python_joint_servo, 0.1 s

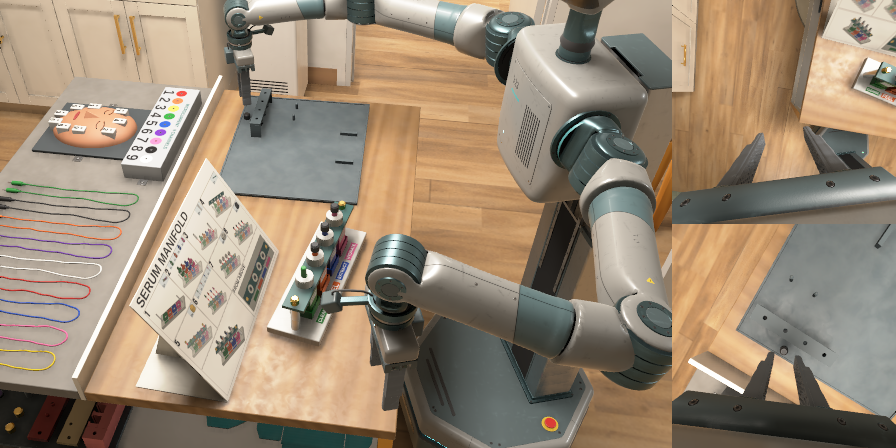R joints 80 55 -82 54 -95 86 -8, 678 -613 85, 0 -1 -100, -12 99 -1, 36. L joints 104 70 -88 95 -84 104 -154, 554 518 278, 0 0 -100, 0 -100 0, 71. Torso joints 756. Base. Camera 754 1086 1181, -15 -71 -69, -98 19 2
right.servo_j([1.400, 0.962, -1.435, 0.945, -1.653, 1.506, -0.138])
right.gripper.move(0.036)
left.servo_j([1.809, 1.224, -1.542, 1.659, -1.466, 1.812, -2.692])
left.gripper.move(0.071)
torso.move(0.756)
base.move(0.000, 0.000, 0.000)

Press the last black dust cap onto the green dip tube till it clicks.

right.servo_j([1.400, 0.962, -1.435, 0.946, -1.653, 1.506, -0.137])
